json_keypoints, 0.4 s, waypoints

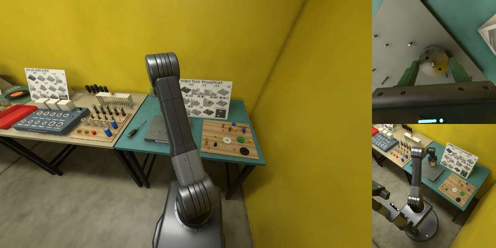R 603 235 921, 0 0 -100, 78 -63 0, 62. Base. Head 8 43. Camera -86 13 1529, 72 10 -69, 14 -99 0
{"arm": {"points": [602.3, 234.3, 1041.0, 570.6, 260.4, 921.0, 634.8, 208.6, 921.1]}, "base": [0.0, 0.0, 0.000], "head": [0.141, 0.759]}

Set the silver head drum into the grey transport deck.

{"arm": {"points": [609.9, 160.0, 1059.9, 581.6, 184.0, 939.8, 638.9, 135.8, 940.0]}, "base": [-0.2, 0.1, -0.001]}
